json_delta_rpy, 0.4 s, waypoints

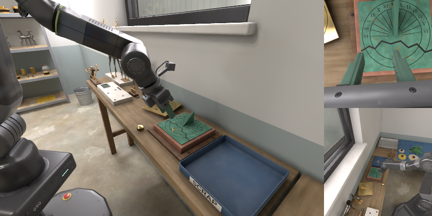R 561 196 100, 33 32 -89, 69 -72 -1, 43. Camera 626 -292 383, -15 87 -47, 99 15 -3

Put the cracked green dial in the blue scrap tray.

{"arm": {"position": {"x": 47.7, "y": -6.4, "z": 7.2}, "rotation": {"roll": 8.3, "pitch": -9.1, "yaw": -1.0}}}
